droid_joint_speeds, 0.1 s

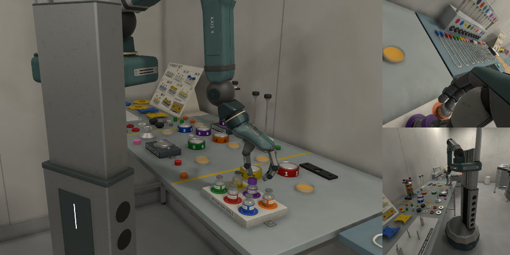R joints 92 54 121 -33 0, 58 -473 90, 0 0 -100, -4 -100 0, 30, tips 15 24 124, 23 69 126, 6 69 125. Torso joints 848. Base. Camera -742 -731 444, 83 48 -27, 51 -86 1

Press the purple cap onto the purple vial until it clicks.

[0.02, 0.20, -0.11, -0.09, -0.01, 0.70, 0.000, 0.000, 0.000, 0.000, 0.000, 0.000, 0.000, 0.000, 0.000, 0.000, 0.000, 0.000, 0.00]
